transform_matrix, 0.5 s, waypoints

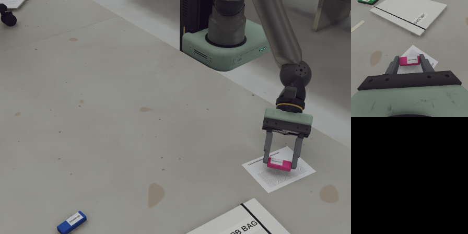R 653 -446 38, 44 -66 -61, -84 -55 0, 55. Base. Camera 1012 -1071 693, -61 51 -61, 64 77 1
matrix: 0.329 -0.837 0.437 0.653 -0.510 -0.547 -0.664 -0.446 0.795 -0.005 -0.607 0.038; gripper: 0.055
base: 0.000 0.000 0.000

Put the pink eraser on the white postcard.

matrix: 0.328 -0.836 0.440 0.658 -0.508 -0.549 -0.664 -0.451 0.796 -0.006 -0.605 0.017; gripper: 0.049
